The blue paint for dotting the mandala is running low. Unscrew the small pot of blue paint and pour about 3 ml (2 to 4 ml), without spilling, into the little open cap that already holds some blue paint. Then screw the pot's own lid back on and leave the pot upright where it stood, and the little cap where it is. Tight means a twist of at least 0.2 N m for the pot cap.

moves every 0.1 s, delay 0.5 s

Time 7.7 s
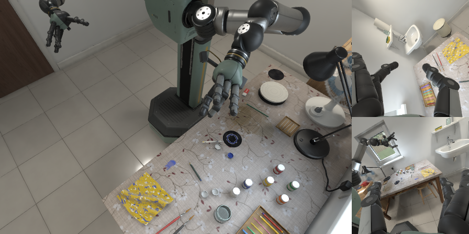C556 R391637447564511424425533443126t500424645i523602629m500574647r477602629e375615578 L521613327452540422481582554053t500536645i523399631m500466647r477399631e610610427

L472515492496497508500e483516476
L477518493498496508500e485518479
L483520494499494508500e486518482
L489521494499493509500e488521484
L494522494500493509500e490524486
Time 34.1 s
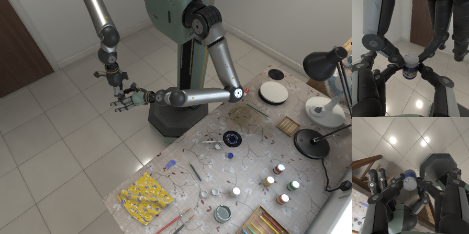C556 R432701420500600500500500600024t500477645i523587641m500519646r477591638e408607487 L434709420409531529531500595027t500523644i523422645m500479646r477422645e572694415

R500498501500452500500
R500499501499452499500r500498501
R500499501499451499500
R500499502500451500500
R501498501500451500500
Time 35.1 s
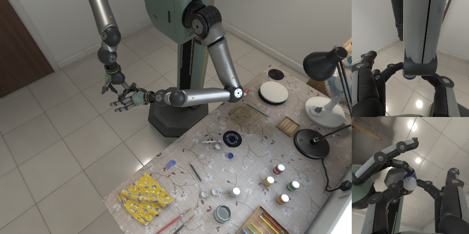C556 R432701420500600500401500516024t500478645i523586642m500519646r477580645e414597488 L434709420410531529531500595027t500523644i523422645m500479646r477422645e572694415

hold
hold
Rt500511496i500502499m500484494r500499500
Rt500504499i500501500m500494499
Rt500499500m500501500r500501500
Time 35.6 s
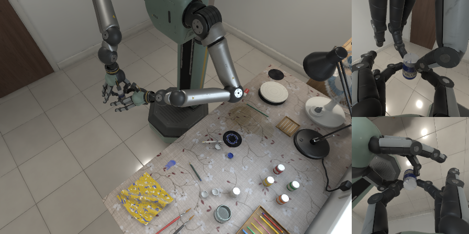C556 R432701420500600500411500455024t500478645i523586642m500519646r477580645e419592488 L434709420409531529531500595027t500523644i523422645m500479646r477422645e572694415

Rr500501500
R500498502t500499500
R500498502499502500500t500499500i500501500m500500499
R500498501500514500500t500497500i500502499m500503500r500501499
R500498501500528500500t500496500m500504500
R500499502500539500500
R500499502500546500500t500498500i500508494r500511494
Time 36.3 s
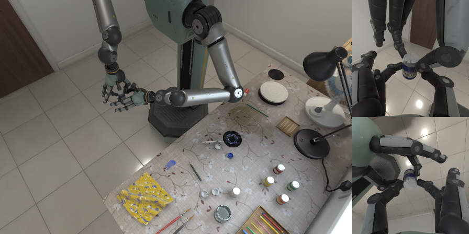C556 R432701420500600500411500454027t500476645i523586642m500521647r477580644e419592488 L434709420410531529531500595027t500523644i523422645m500479646r477422645e572694415

R500499502500548500500i500511492r500515491
R500500502500549500500m500501500r500515491
R500500502500549500500i500509493r500511492
R500499501500549500500i500506495r500508493
R500499501500549500500r500504496
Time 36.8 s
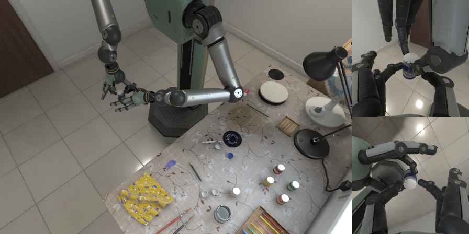C556 R432701420500600500400500491034t500473645i523587641m500525646r477581644e416594488 L434709419410531529531500595027t500523644i523422645m500479646r477422645e572694415

R500500502501548500500i500503497r500504496
R500501502501544500500r500502498
R500501501500538501500r500505495e500505498
R500500502500523501500i500503497
R500499502500507500500
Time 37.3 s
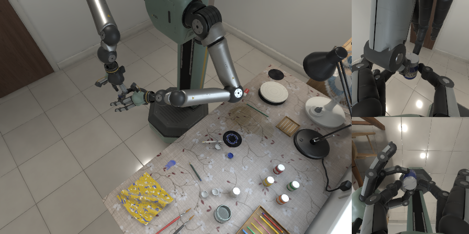C556 R432700420500600500433500574036t500472645i523600632m500526646r477598633e410602488 L434709420410531529531500595027t500523644i523422645m500479646r477422645e572694415

hold
hold
Rt500503500i500502498m500497500
Rt500507500m500493500
Rt500510500m500490500
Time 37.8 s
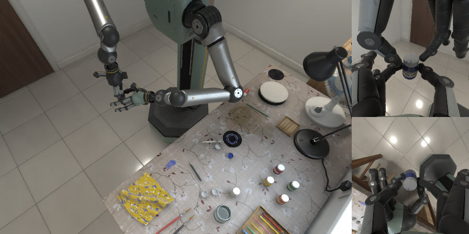C556 R432701420500600500499500600036t500472645i523600632m500526646r477597634e408606487 L434709420410531529531500595027t500523644i523422645m500479646r477422645e572694415

Rt500502500m500498500
Rt500505498i500501499m500492497r500503497
Rt500510496i500498501m500483493r500500499
Rt500514494i500495504m500478491r500497503
Ri500494504m500480492r500496503
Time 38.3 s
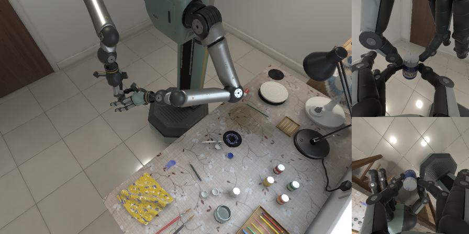C556 R432701420500600500500500600029t500475645i523600632m500522646r477598633e408606487 L434709420410531529531500595027t500523644i523422645m500479646r477422645e572694415

Rt500515495i500496503m500479492r500496503
Ri500497502r500496503
Rr500495503
Rr500497502
R501499502500493500500
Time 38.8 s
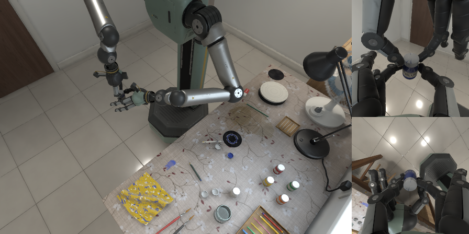C556 R432701420500600500500500600024t500477644i523594636m500520646r477594636e408606487 L434709420410531529531500595027t500523644i523422645m500479646r477422645e572694415

R501499501499479500500i500502499r500497502
R501498501499465500500
R500498502500457500500r500498501
R500498502500453500500
R501499501500452500500e511485500
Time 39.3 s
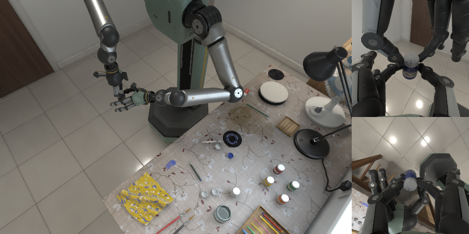C556 R432701420500600500498500600024t500478644i523587641m500520646r477589640e408606487 L434709420410531529531500595027t500523644i523422645m500479646r477422645e572694415

R500499501499451500500r500498501
R500498502499451500500
R500498502500452500500
R500498501500452500500r500497501
R500498501500454499500
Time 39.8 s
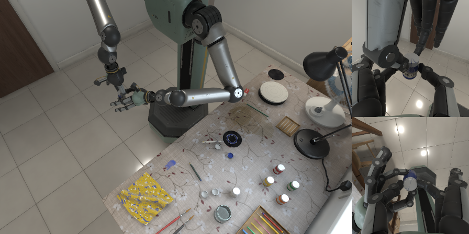C556 R432701420500600500432500573024t500478644i523589640m500520646r477586642e411601488 L434709420409531529531500595027t500523644i523422645m500479646r477422645e572694415

R500499502500458499500
R500499502499469500500r500496502
R500498501499486500500
R500499501500497500500
hold
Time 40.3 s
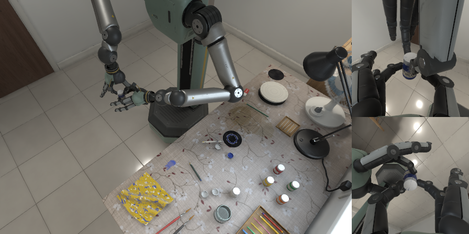C556 R432701420500600500401500489024t500478644i523589640m500520646r477583643e417593488 L434709420409531529531500595027t500523644i523422645m500479646r477422645e572694415

hold
R500498502
R500495502
R500494502
R500494502
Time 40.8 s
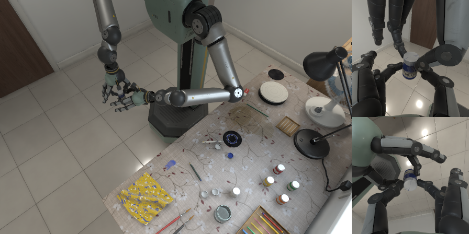C556 R432701420500600500411500454024t500478644i523589640m500520646r477579645e420590488 L434709420410531529531500595027t500523644i523422645m500479646r477422645e572694415

R500494501
R500493501
R501493502
R501494502
R500494501
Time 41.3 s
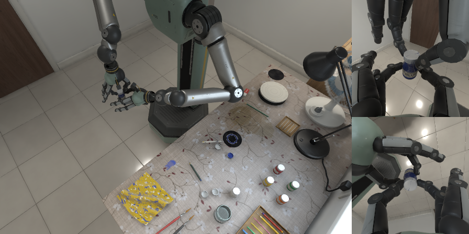C556 R432699420500600500411500455024t500478644i523589640m500520646r477579645e421589488 L434709420410531529531500595027t500523644i523422645m500479646r477422645e572694415

R499494501
R500494501
R500494502
R500493502
R500494501
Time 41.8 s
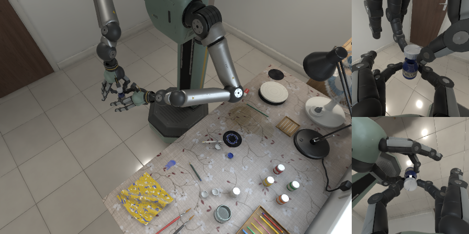C556 R432696420500600500411500455024t500478644i523589640m500520646r477578645e421588489 L434709420410531529531500595027t500523644i523422645m500479646r477422645e572694415

R500494501
R501494502
R501495502
R500497501
hold
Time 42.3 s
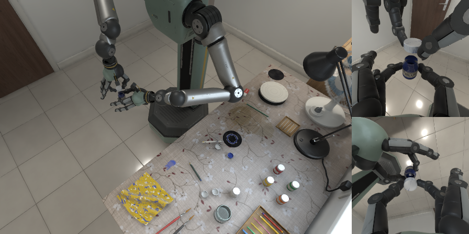C556 R432693420500600500411500455024t500478644i523589640m500520646r477578645e421586490 L434709420410531529531500595027t500523644i523422645m500479646r477422645e572694415

hold
hold
hold
hold
hold
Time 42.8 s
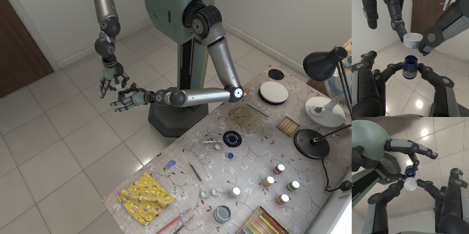C556 R432691420500600500411500455024t500478644i523589640m500520646r477578645e422585491 L434709420410531529531500595027t500523644i523422645m500479646r477422645e572694415

L515500497
L531501491
L544503483500498500500
L550503476500496499500
L550504469499493499500
L546505464499489498500
L544506461499487498500
L544505459498487498500
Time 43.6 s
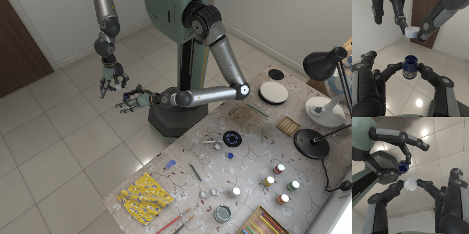C556 R432691420500600500411500455024t500478644i523589640m500520646r477578645e422585491 L443709416409531529530500595027t500523644i523422645m500479646r477422645e579690416

L545505459498487498500
L547506461499487498500
L549506465499487498500
R500499502 L552505468499487498500
L554505472499488498500e508506533
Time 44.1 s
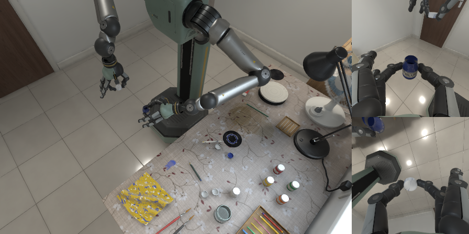C556 R432691420500600500411500455024t500478644i523589640m500520646r477578645e422585491 L469712397407534512513501599027t500523644i523422645m500479646r477422645e600676425

L555504476499488498500e501516535
L557505476499488498500e499516532
L556505477499488498500e498512525
L557505477499488497500e497510520
L556505479499488497500e496509517
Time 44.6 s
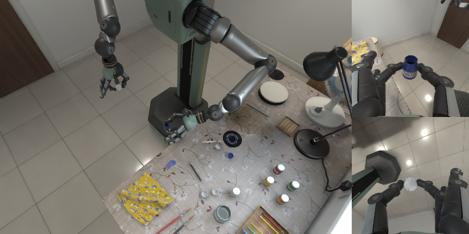C556 R432691420500600500411500455024t500478644i523589640m500520646r477578645e422585491 L496716376408538489490503599027t500523644i523422645m500479646r477422645e609673441

L558506482498487498500e499504517
L559506486498487498500e501501517
L560506489499486497500e496507517
L559506491499486497500e496507517
L556506492498486497500e500500514
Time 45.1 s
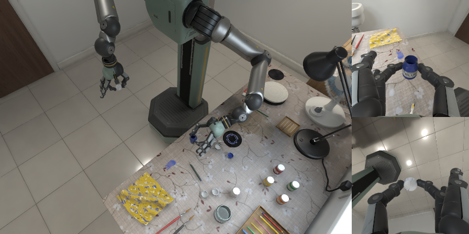C556 R432691420500600500411500455024t500478644i523589640m500520646r477578645e422585491 L528718363415541468468506595027t500523644i523422645m500479646r477422645e610679457

L553505493498487495500e502497511
L541504494499489491500e500500507
L526505496499492486500e498503504
L511504498500496481500e497503502
L500503500500499478500t500473488m500540478e496506498
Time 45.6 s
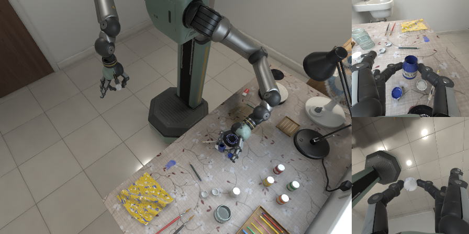C556 R432691420500600500411500455024t500478644i523589640m500520646r477578645e422585491 L560722355427544447446510583027t500523644i523422645m500479646r477422645e608682468

L496504501501500477500e493511496
L496505501501499477500e495508494
L497504501501499478500e501499494
L498504501501500481500
L498504501500500484500
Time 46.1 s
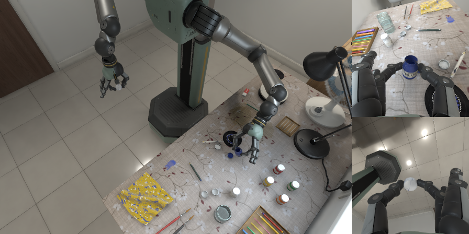C556 R432691420500600500411500455024t500478644i523589640m500520646r477578645e422585491 L577726352448558437439527575027t500523644i523422645m500479646r477422645e608682472

L499503501500500487500
L499502502500500491500e500500495
L499501502500500493500e496505495
L499500501500500495500e494508495
L500500501500500497500e494508496
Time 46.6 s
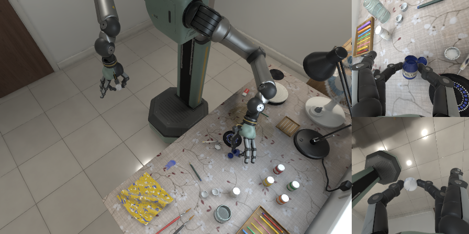C556 R432691420500600500411500455024t500478644i523589640m500520646r477578645e422585491 L576729352475574438454547575027t500523644i523422645m500479646r477422645e607684470

Le496505497
hold
hold
hold
hold
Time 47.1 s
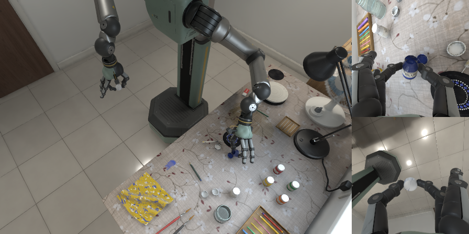C556 R432691420500600500411500455024t500478644i523589640m500520646r477578645e422585491 L576731352487577438462554575027t500523644i523422645m500479646r477422645e606685468

hold
hold
hold
hold
hold
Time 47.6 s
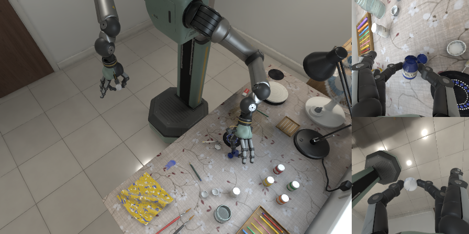C556 R432691420500600500411500455024t500478644i523589640m500520646r477578645e422585491 L576731352487578438462554575027t500523644i523422645m500479646r477422645e605686468

hold
hold
hold
hold
hold
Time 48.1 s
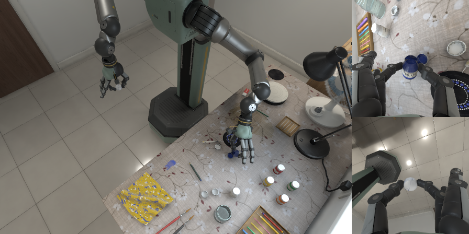C556 R432691420500600500411500455024t500478644i523589640m500520646r477578645e422585491 L576731352487578438462554575027t500523644i523422645m500479646r477422645e605686468

hold
hold
hold
hold
hold
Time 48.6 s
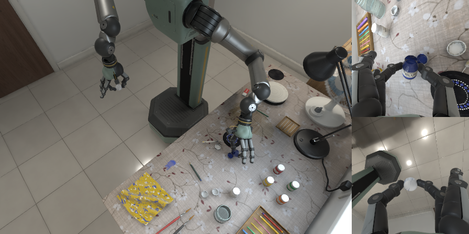C556 R432691420500600500411500455024t500478644i523589640m500520646r477578645e422585491 L576731352487578438462554575027t500523644i523422645m500479646r477422645e605686468

hold
hold
hold
hold
hold
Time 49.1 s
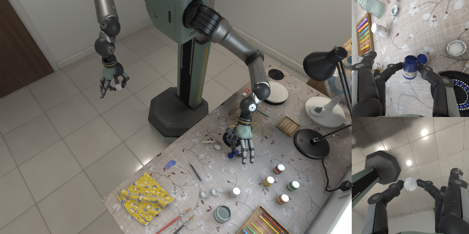C556 R432691420500600500411500455024t500478644i523589640m500520646r477578645e422585491 L576731352487578438462554575027t500523644i523422645m500479646r477422645e605686468

hold
hold
L501499504500500498500
L501500507500501496500
L500501506500501492500
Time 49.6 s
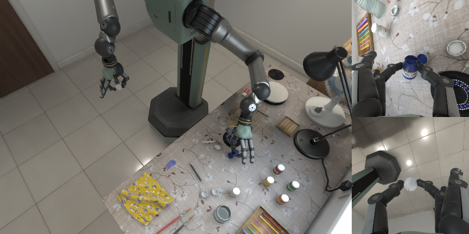C556 R432691420500600500411500455024t500478644i523589640m500520646r477578645e422585491 L576731352487578438462554575027t500523644i523422645m500479646r477422645e605686468

L499501503500500488500
L498501501500500486500
L497501501500500486500
L498501501500500488500
L499500501500500491500
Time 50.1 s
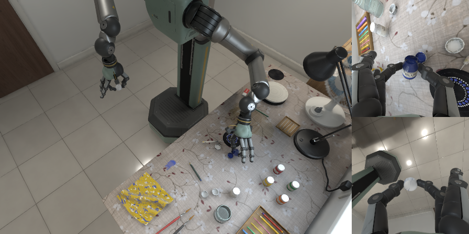C556 R432691420500600500411500455024t500478644i523589640m500520646r477578645e422585491 L576731353490578438465555576027t500523644i523422645m500479646r477422645e606686469

L500499501500500495500
hold
hold
hold
hold
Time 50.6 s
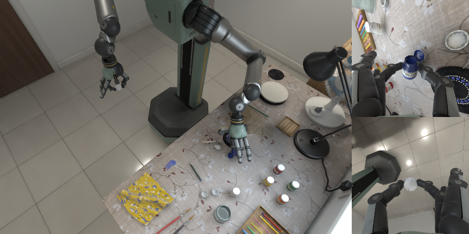C556 R432691420500600500411500455024t500478644i523589640m500520646r477578645e422585491 L575732354509578439479562576027t500523644i523422645m500479646r477422645e607685465

hold
hold
hold
hold
hold
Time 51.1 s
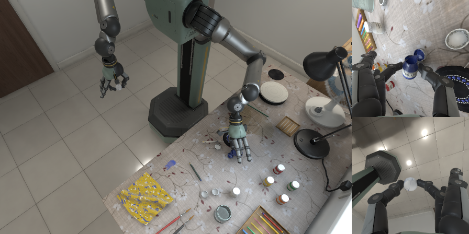C556 R432691420500600500411500455024t500478644i523589640m500520646r477578645e422585491 L575732353511578439481562576027t500523644i523422645m500479646r477422645e607685464

hold
L500499502500500501500
L501498501500500506500
L502497501500500511500
L502496501499500515500
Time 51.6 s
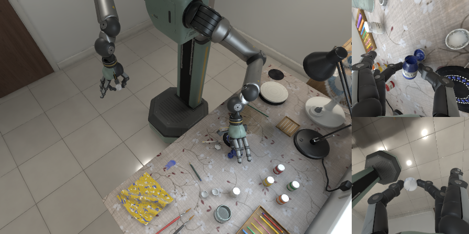C556 R432691420500600500411500455024t500478644i523589640m500520646r477578645e422585491 L575732353511578439481562576027t500523644i523422645m500479646r477422645e607685464

L502496501499500518500
L503496501499500519500
L503496502499500519500
L502495501499500518500
L502494501499500518500
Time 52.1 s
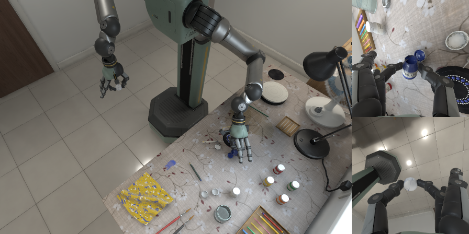C556 R432691420500600500411500455024t500478644i523589640m500520646r477578645e422585491 L576732353502579439474560576027t500523644i523422645m500479646r477422645e606685465

L503492501499500519500
L504491502499500520500
L503491502499501520500
L502491501499501520500
L502493501499500519500
